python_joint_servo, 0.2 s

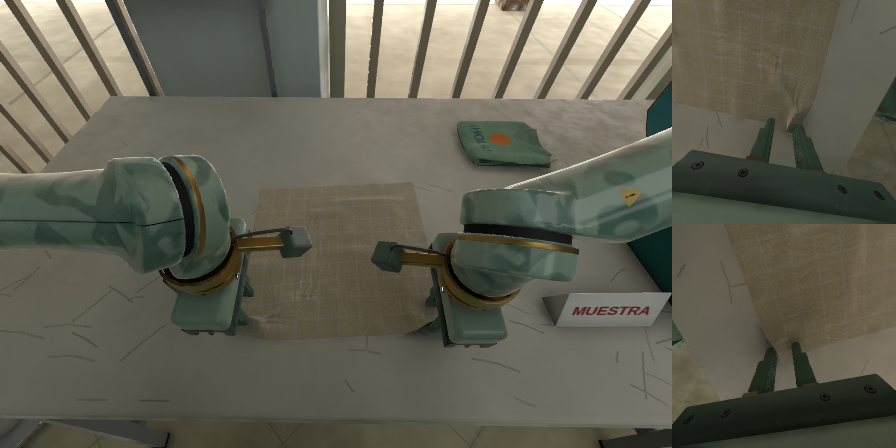R joints 127 34 -119 139 -123 80 -9, 389 -132 24, 14 0 -99, 99 0 14, 23. L joints 92 37 -80 137 119 -124 49, 394 121 41, 13 0 -99, -99 2 -13, 26. Torso joints 187. Base. Head 0 50. Camera 214 0 414, 64 0 -77, 0 -100 0
right.servo_j([2.210, 0.599, -2.079, 2.422, -2.143, 1.400, -0.159])
right.gripper.move(0.023)
left.servo_j([1.607, 0.650, -1.396, 2.386, 2.081, -2.167, 0.857])
left.gripper.move(0.026)
torso.move(0.187)
base.move(0.000, 0.000, 0.000)
head.move(0.000, 0.872)

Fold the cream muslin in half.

right.servo_j([2.207, 0.603, -2.068, 2.419, -2.102, 1.401, -0.180])
left.servo_j([1.621, 0.650, -1.390, 2.372, 2.119, -2.160, 0.845])
head.move(0.001, 0.869)
